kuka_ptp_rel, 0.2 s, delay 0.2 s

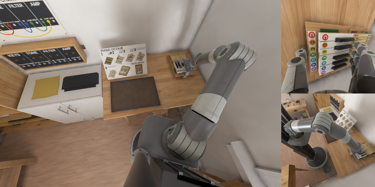R joints 21 63 14 81 6 21 -57, 783 -74 64, 38 18 -91, 82 39 42, 147, tips 0 -80 181, 30 91 178, 0 90 178, -30 91 178. Torso joints 911. Base. Camera 0 172 919, 43 11 -90, 25 -97 0

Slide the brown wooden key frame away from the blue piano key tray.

PTP_REL {A1 -0.08, A2 -0.45, A3 -0.06, A4 0.17, A5 -0.04, A6 0.27, A7 0.09}
GRIP(152.3)
SET_thumb({thumb_x 0.0, thumb_y -5.0, thumb_z -2.6})
